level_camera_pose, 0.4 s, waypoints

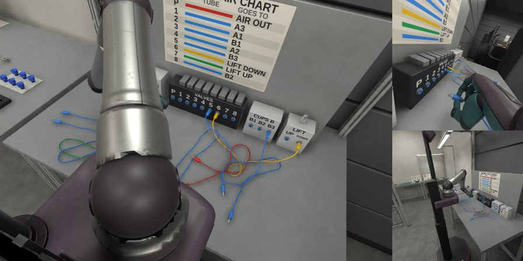R -93 617 632, 40 88 27, 89 -31 -34, 1, tips 18 35 106, 19 57 107, 6 45 63, -10 43 56, -22 42 51. Base. Camera 1584, 5 76 65, 100 -7 0
R477654408540588527589469466001t500500500i500500500m500500500r500500500l500500500 B500500500

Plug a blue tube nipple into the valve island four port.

R506657405547585522585463462000t501506497i501493496
